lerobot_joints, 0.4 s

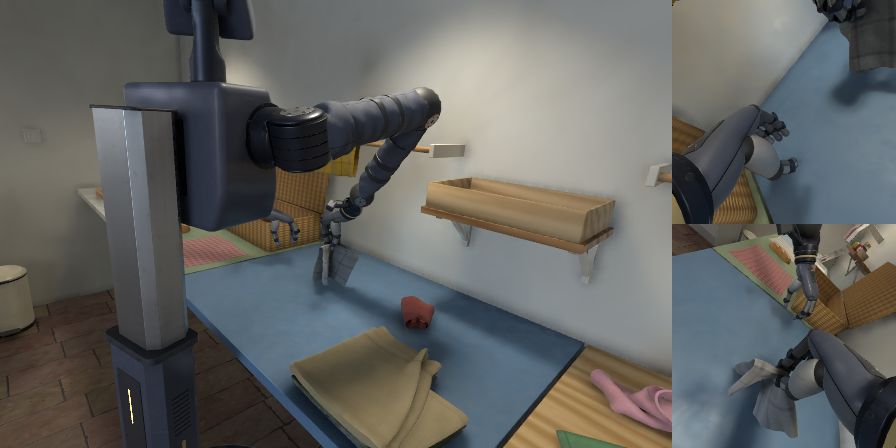R joints 107 21 -147 104 50 3 45, 472 -44 159, 1 5 -100, 28 96 5, 0, tips 15 33 124, 21 47 124, 5 47 125, -13 47 122, -27 49 109. L joints 76 53 -114 100 39 -15 43, 531 186 108, 11 -10 -99, -75 65 -15, 36, tips 15 -21 125, 21 -73 125, 4 -72 125, -13 -73 122, -27 -75 109. Torso joints 816. Base. Camera -486 -649 556, 82 50 -27, 53 -84 5
{"right_j1.pos": 106.8, "right_j2.pos": 21.4, "right_j3.pos": -146.7, "right_j4.pos": 104.2, "right_j5.pos": 50.3, "right_j6.pos": 2.6, "right_j7.pos": 44.9, "right_grip.pos": 0, "right_thumb_x.pos": 15.4, "right_thumb_y.pos": 32.5, "right_thumb_z.pos": 123.7, "right_index_x.pos": 20.5, "right_index_y.pos": 46.9, "right_index_z.pos": 124.5, "right_middle_x.pos": 5.0, "right_middle_y.pos": 47.2, "right_middle_z.pos": 125.3, "right_ring_x.pos": -12.5, "right_ring_y.pos": 47.2, "right_ring_z.pos": 121.5, "right_little_x.pos": -27.1, "right_little_y.pos": 48.9, "right_little_z.pos": 109.5, "left_j1.pos": 76.2, "left_j2.pos": 53.5, "left_j3.pos": -114.3, "left_j4.pos": 100.2, "left_j5.pos": 38.5, "left_j6.pos": -15.2, "left_j7.pos": 42.7, "left_grip.pos": 38, "left_thumb_x.pos": 15.0, "left_thumb_y.pos": -21.3, "left_thumb_z.pos": 124.6, "left_index_x.pos": 20.9, "left_index_y.pos": -72.6, "left_index_z.pos": 125.2, "left_middle_x.pos": 4.1, "left_middle_y.pos": -72.2, "left_middle_z.pos": 125.1, "left_ring_x.pos": -12.6, "left_ring_y.pos": -72.9, "left_ring_z.pos": 121.8, "left_little_x.pos": -27.3, "left_little_y.pos": -75.3, "left_little_z.pos": 108.8, "t1.pos": 815.8, "forward.pos": 0.0, "left.pos": 0.0, "turn_left.pos": 0.0}

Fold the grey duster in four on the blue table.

{"right_j1.pos": 107.6, "right_j2.pos": 21.8, "right_j3.pos": -147.0, "right_j4.pos": 104.6, "right_j5.pos": 44.2, "right_j6.pos": 3.0, "right_j7.pos": 51.1, "right_grip.pos": 0, "right_thumb_x.pos": 18.4, "right_thumb_y.pos": 61.3, "right_thumb_z.pos": 111.3, "right_index_x.pos": 18.9, "right_index_y.pos": 30.9, "right_index_z.pos": 116.8, "right_middle_x.pos": 4.9, "right_middle_y.pos": 39.2, "right_middle_z.pos": 120.4, "right_ring_x.pos": -12.5, "right_ring_y.pos": 47.1, "right_ring_z.pos": 121.5, "right_little_x.pos": -27.1, "right_little_y.pos": 49.6, "right_little_z.pos": 109.5, "left_j1.pos": 76.1, "left_j2.pos": 53.5, "left_j3.pos": -114.2, "left_j4.pos": 100.2, "left_j5.pos": 38.4, "left_j6.pos": -15.2, "left_j7.pos": 42.8, "left_grip.pos": 38, "left_thumb_x.pos": 14.9, "left_thumb_y.pos": -20.6, "left_thumb_z.pos": 124.8, "left_index_x.pos": 20.7, "left_index_y.pos": -72.5, "left_index_z.pos": 125.1, "left_middle_x.pos": 4.1, "left_middle_y.pos": -72.3, "left_middle_z.pos": 125.1, "left_ring_x.pos": -12.7, "left_ring_y.pos": -73.3, "left_ring_z.pos": 121.9, "left_little_x.pos": -27.3, "left_little_y.pos": -75.3, "left_little_z.pos": 108.8, "t1.pos": 816.3, "forward.pos": 0.1, "left.pos": 0.0, "turn_left.pos": 0.0}
